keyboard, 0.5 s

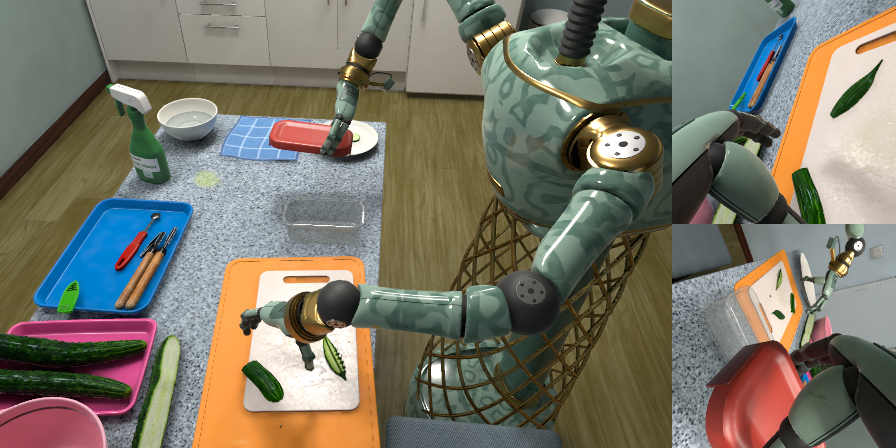R -14 572 905, -46 89 -1, -9 -6 -99, 81, tips 13 -19 99, 18 89 104, 4 88 106. L -87 647 450, -10 99 -4, 82 6 -58, 81, tips 13 17 100, 18 -95 101, 3 -96 102. Camera 1466, 0 67 75, 100 0 0

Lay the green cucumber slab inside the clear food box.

R> x1 L> a20 f6 s19 k12 e9 j9
